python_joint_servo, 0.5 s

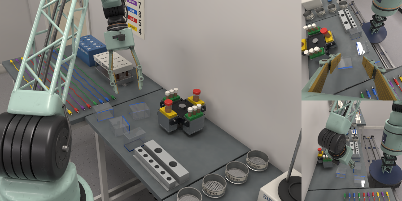R joints -49 53 87 -14 68 -3, 568 497 151, -12 -49 -86, -88 45 -13, 88. Torso joints 155. Camera -90 -620 913, 48 69 -54, 82 -57 1
arm.servo_j([-0.853, 0.927, 1.526, -0.251, 1.182, -0.060])
arm.gripper.move(0.088)
torso.move(0.155)

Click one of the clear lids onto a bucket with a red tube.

arm.servo_j([-1.021, 1.090, 1.341, -0.270, 1.440, -0.237])
